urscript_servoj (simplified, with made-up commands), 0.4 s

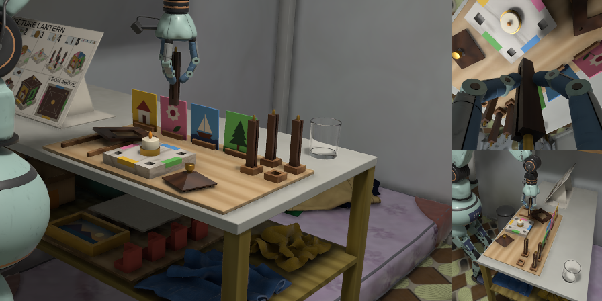R joints 0 21 100 0 51 -19, 480 -1 991, 1 0 -100, 95 32 1, 17, tips 0 -16 146, 15 9 146, -14 8 147. Torso joints 274. Base. Camera -636 -1018 1298, 76 58 -30, 62 -78 4
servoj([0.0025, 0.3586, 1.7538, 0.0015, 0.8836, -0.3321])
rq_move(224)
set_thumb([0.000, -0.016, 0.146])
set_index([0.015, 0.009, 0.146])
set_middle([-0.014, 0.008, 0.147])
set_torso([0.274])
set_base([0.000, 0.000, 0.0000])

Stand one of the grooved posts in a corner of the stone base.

servoj([-0.1103, 0.4624, 1.8449, -0.0053, 0.6832, 0.0906])
rq_move(251)
set_thumb([0.000, -0.006, 0.141])
set_index([0.001, 0.003, 0.138])
set_middle([0.001, 0.000, 0.138])
